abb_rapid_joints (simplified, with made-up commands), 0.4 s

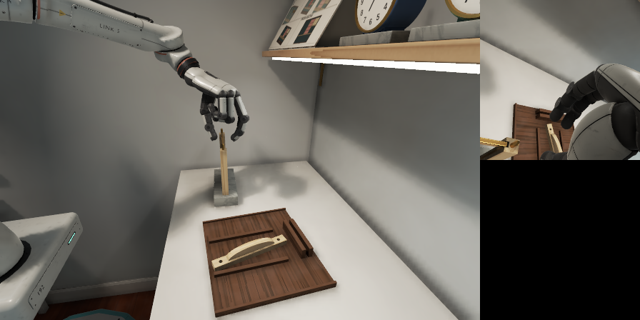R joints -30 12 93 -65 75 51, 641 170 1076, 1 -17 -99, 88 -47 9, 46, tips 21 33 177, 34 100 178, 9 100 178, -14 57 94, -30 55 85. Torso joints 465. Base. Camera 539 -476 1291, 20 88 -42, 97 -23 -2
MoveAbsJ [-29.6,12.0,93.1,-65.4,75.2,50.8], v10, fine, tool0;
g_MoveTo 46.1;
Set_thumb [20.8,32.8,176.7];
Set_index [33.8,100.0,177.9];
Set_middle [9.0,100.4,178.2];
Set_ring [-13.9,56.9,94.0];
Set_little [-30.0,55.2,84.7];
Set_torso [465.4];
Set_base [0.0,0.0,0.0];

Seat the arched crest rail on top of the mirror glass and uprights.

MoveAbsJ [-21.7,16.6,95.5,-67.7,78.7,65.6], v300, fine, tool0;
g_MoveTo 46.3;
Set_thumb [20.9,32.5,176.7];
Set_index [33.8,100.1,177.9];
Set_middle [9.0,100.5,178.2];
Set_ring [-14.0,57.0,94.0];
Set_little [-29.6,55.1,84.8];
